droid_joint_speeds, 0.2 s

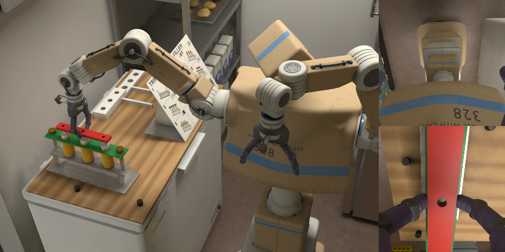R joints -3 135 -70 79 -18 55 -88, 105 -740 232, 1 0 -100, -100 5 -1, 26, tips 0 -21 146, 0 21 146. L joints 167 -14 -126 77 -28 83 -63, 284 -10 434, 0 0 -100, 0 -100 0, 126, tips 0 75 146, 0 -74 147. Torso joints 542. Base. Camera 1286 194 1390, -72 -31 -63, -36 93 -5

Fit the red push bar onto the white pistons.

[0.01, -0.04, -0.02, 0.00, 0.01, -0.04, -0.01, 0.91, 0.000, 0.000, 0.000, 0.000, 0.000, 0.000, 0.00, 0.00, 0.00, 0.00, 0.00, 0.00, 0.00, 0.00, 0.000, 0.000, 0.000, 0.000, 0.000, 0.000, 0.000, 0.000, 0.000, 0.00]
